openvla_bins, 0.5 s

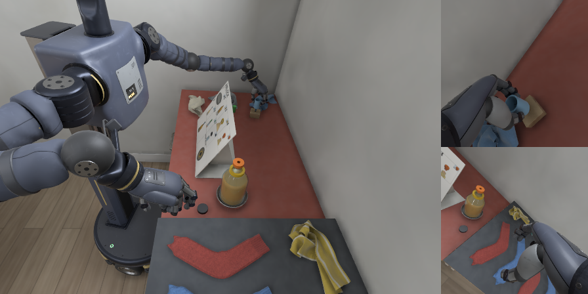R -122 131 521, -8 72 69, 97 -9 21, 73, tips 15 3 124, 24 90 126, 6 91 125, -10 40 66, -21 40 59. L 221 -264 1348, -8 73 68, -92 -32 23, 27, tips 15 -24 124, 24 -66 126, 6 -66 125, -10 -42 56, -22 -42 51. Base. Camera 1572, 8 -72 -69

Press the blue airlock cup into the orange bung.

128 128 128 128 128 128 193 128 128 128 128 128 128 128 128 128 128 128 128 128 128 128 131 105 106 128 128 128 32 128 128 128 128 128 128 128 128 128 128 128 128 128 128 128 128 128 128
